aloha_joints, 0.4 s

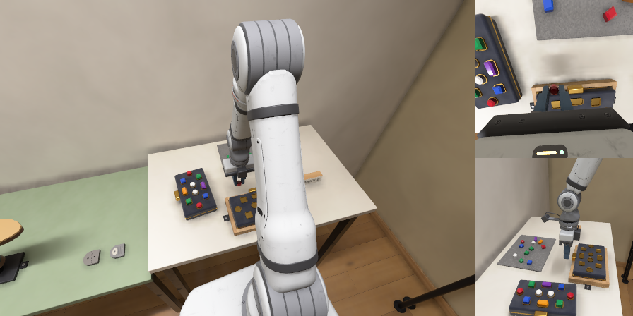R joints 9 32 124 -1 23 -4, 485 -69 89, 1 -1 -100, -8 -100 1, 19. Torso joints 587. Base. Camera -1 122 778, 64 -24 -73, -35 -94 0
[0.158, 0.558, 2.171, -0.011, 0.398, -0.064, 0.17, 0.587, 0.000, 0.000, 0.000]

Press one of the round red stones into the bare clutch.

[0.105, 0.446, 2.402, -0.013, 0.285, -0.009, 0.00, 0.587, 0.000, 0.000, 0.000]
